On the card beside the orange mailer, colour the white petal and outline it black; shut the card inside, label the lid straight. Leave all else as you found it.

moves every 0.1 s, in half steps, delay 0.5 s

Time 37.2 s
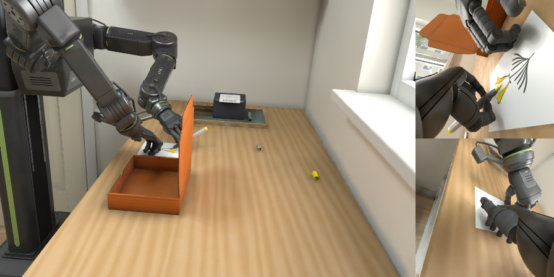C521 R457610501502600501555498583000t554580567i519567589m504571593r489566589l473558576e409507458 L486608520557582492472528592003t515473590i515452592m506462553r491464547l482465543e461547614

L516498506
hold
L507500501
L504500496
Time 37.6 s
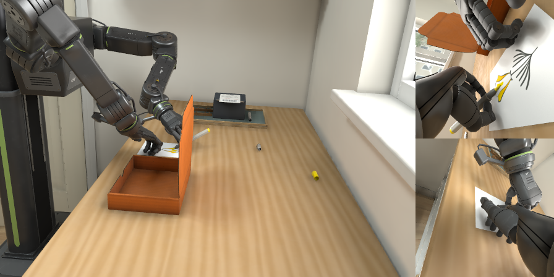C521 R457610501502600501555498583000t554580567i519567589m504571593r489566589l473558576e409507458 L488608520556582492472528592003t515473590i515452592m506462553r491464547l482465543e461547614

Rm500507505 L501500493
L498500493
hold
hold
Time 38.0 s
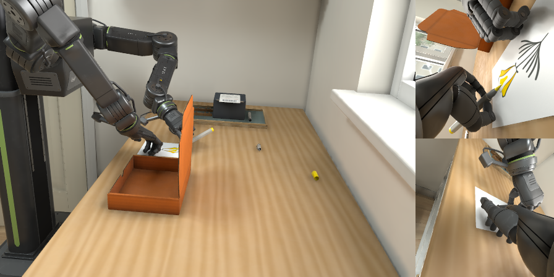C521 R457610501502600501555498583000t554580567i519567589m504571593r489566589l473558576e409507458 L490608521556582492472528592003t515473590i515452592m506462553r491464547l482465543e461547615

Rm500508504 L500498500
hold
hold
hold
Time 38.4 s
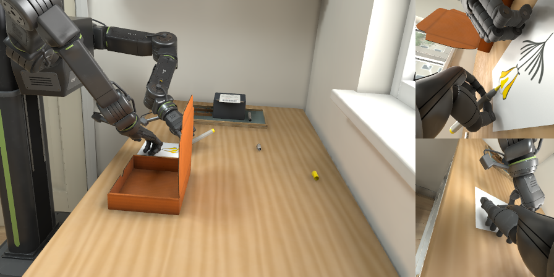C521 R457610501502600501555498583000t554580567i519567589m504571593r489566589l473558576e409507458 L490608520556582492472528592003t515473590i515452592m506462553r491464547l482465543e461548614

L499494501
L496490502e500486497
L482490505
L465494506
L454500507
